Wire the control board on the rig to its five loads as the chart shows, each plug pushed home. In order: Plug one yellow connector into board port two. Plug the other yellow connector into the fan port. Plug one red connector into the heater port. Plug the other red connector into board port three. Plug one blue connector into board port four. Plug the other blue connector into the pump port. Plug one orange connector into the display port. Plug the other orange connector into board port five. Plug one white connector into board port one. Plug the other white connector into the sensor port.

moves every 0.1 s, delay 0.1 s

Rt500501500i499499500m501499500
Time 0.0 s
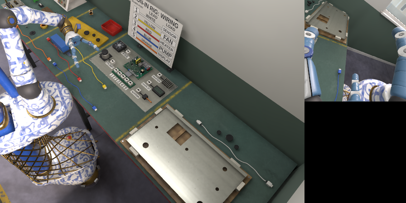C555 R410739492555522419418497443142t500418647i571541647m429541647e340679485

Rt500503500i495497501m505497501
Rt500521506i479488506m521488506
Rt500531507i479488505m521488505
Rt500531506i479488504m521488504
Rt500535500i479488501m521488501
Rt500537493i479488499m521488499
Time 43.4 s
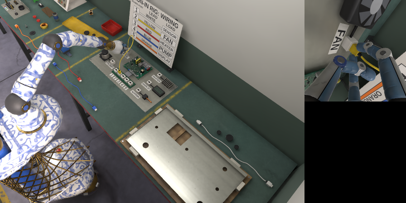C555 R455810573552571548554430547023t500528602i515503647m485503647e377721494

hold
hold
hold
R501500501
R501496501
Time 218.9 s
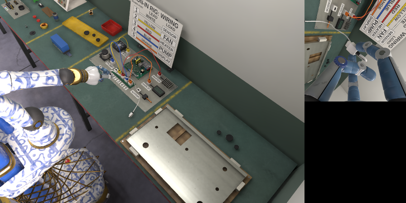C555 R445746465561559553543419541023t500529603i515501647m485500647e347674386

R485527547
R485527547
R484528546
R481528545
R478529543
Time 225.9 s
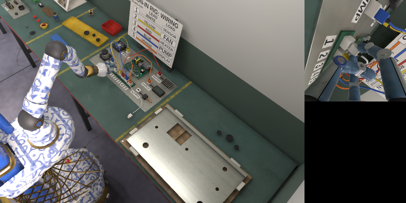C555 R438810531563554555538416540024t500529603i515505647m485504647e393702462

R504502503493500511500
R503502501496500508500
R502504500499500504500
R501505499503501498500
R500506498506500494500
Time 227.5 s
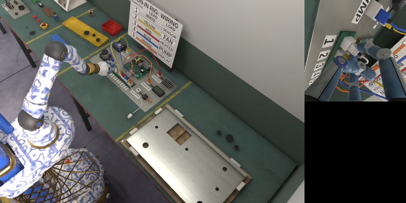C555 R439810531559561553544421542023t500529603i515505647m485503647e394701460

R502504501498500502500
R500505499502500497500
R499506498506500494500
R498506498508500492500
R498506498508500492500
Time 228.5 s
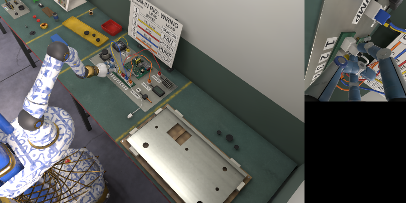C555 R438811531563554556539416538024t500529603i515505647m486504647e395703461

R504502501495500506500
R502504500498500502500
R501504500501500498500
R501504500502500498500
hold
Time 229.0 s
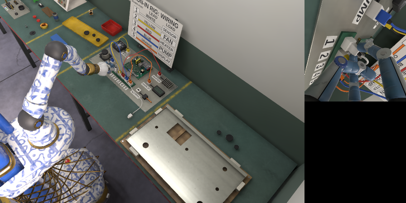C555 R439810531560559554542419541023t500529603i515504647m486503647e394701460

hold
R502500500
R502496500
R502496500
hold
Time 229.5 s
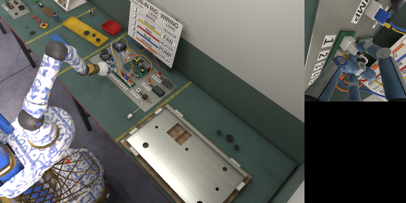C555 R439810531560559554542419541023t500529603i516502647m486501647e394701460

hold
hold
Ri504502500m496503500
Rt500499499i507504500m493504500
Ri509506500m491506500
Rt500500499i507506500m492505500
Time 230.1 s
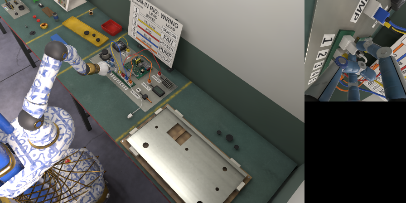C555 R439809531560559554542419541025t500529603i518501647m485500646e394700459

Ri500501500m497502501
Rt500500501i496498500m499501503
Rt500500501i495497500m503498502
R500500500m506497501
Rm505496501
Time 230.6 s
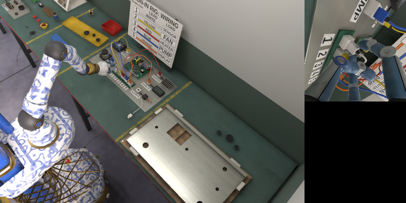C555 R439809531560558554542419540029t500528602i521504647m483503647e394700459

Ri499500500m502499500
Ri499501500m499503499
Rm496507499
R499499499m494509499
R495494495m496506499
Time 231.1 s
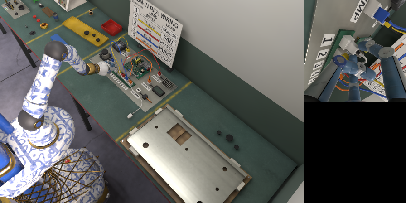C555 R439809531560559554542419540027t500528603i519504647m484504646e394700459

R489488490i499502500m500502500
R481477483501500499500i498504500
R477466479501500498500m503500501
R480458477501500497500i499503500
R487457477
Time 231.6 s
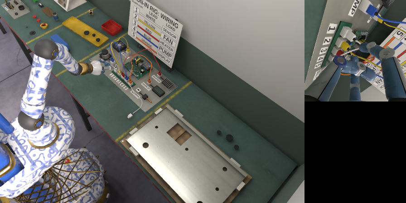C555 R431798523561557555541418539028t500528602i517508647m484508647e388691453

R503466470499500500500m501500500
R519478463497500502500
R531490459495500504500
R535497459493500506500
R536501461490500509500
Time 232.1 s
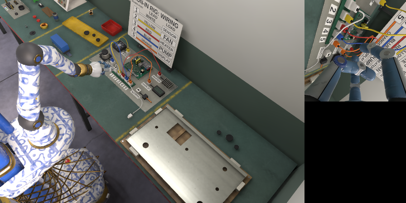C555 R436785508560559554542419542027t500528603i517509647m485508647e380679434

R535502463488500511500
R531502467487501513500
R527501472487501514500
R523501478487500514500
R521501481487500514500
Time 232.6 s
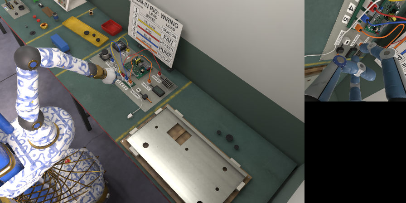C555 R453786488544581538557442558027t500528603i517509647m485508647e381677428

R519500483487500514500
R517501483487501514500
R515501485487501514500
R515501486486501513500e517516523
R515501486486500513500e520519523
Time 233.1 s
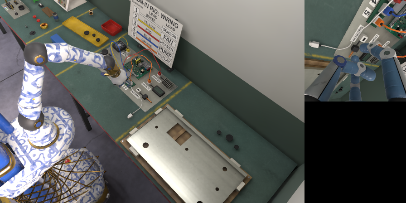C555 R462787479522596517568473568027t500528602i517509647m485508647e386682437

R514501487487500514500e524522521
R514501487487500514500
R514502487487500514500
R514503487487500514500
R514503487488501514500
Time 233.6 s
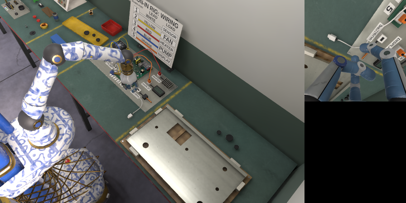C555 R469788471497600493571507570027t500528603i517509647m485508647e398693447

R514504486488501514500
R513506485487500514500
R512509484487500514500
R511512483488500514500
R507517482488500514500
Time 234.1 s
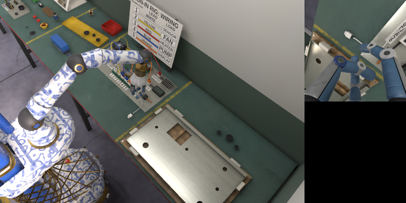C555 R475790463473592471565540564027t500528603i517509647m485508647e416713452

R502522482488500514500
R495529483490500511500
R489534484493500508500
R488529488
R492519492
